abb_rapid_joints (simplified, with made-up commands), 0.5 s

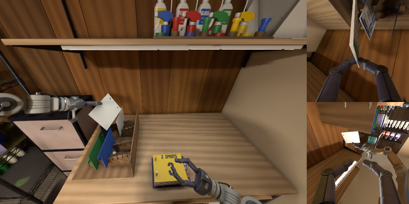R joints -5 34 -30 93 -21 46 -76, 335 -113 1022, 44 85 28, -88 47 -6, 24, tips 0 -21 146, 0 20 147. L joints 64 53 -43 85 -52 -1 5, 603 290 1183, 70 -54 -47, 40 84 -37, 0, tips 0 6 145, 0 -7 146. Torso joints 612. Base. Head -2 32. Camera 105 -2 1503, 85 -3 -53, -3 -100 0
T_ROB_R: MoveAbsJ [-4.9,34.3,-30.1,92.7,-20.8,45.8,-75.6], v10, fine, tool0;
T_ROB_R: g_MoveTo 24.3;
T_ROB_R: Set_thumb [0.0,-20.5,145.9];
T_ROB_R: Set_index [0.0,20.3,146.6];
T_ROB_L: MoveAbsJ [64.1,52.7,-43.5,84.8,-52.5,-1.4,5.3], v10, fine, tool0;
T_ROB_L: g_MoveTo 0.0;
T_ROB_L: Set_thumb [0.0,6.4,144.7];
T_ROB_L: Set_index [0.0,-7.2,145.8];
Set_torso [612.1];
Set_base [0.0,0.0,0.0];
Set_head [-1.9,32.0];

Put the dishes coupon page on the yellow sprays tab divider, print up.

T_ROB_R: MoveAbsJ [-2.2,14.9,-23.8,82.3,-26.0,61.3,-50.0], v200, fine, tool0;
T_ROB_R: g_MoveTo 23.9;
T_ROB_R: Set_thumb [0.0,-20.4,145.9];
T_ROB_R: Set_index [0.0,20.0,146.5];
T_ROB_L: MoveAbsJ [42.7,50.0,-35.2,90.3,-35.8,28.9,-0.8], v300, fine, tool0;
T_ROB_L: Set_thumb [0.0,-18.9,128.3];
T_ROB_L: Set_index [0.0,31.2,117.5];
Set_base [0.1,0.1,0.0];
Set_head [-1.8,32.1];
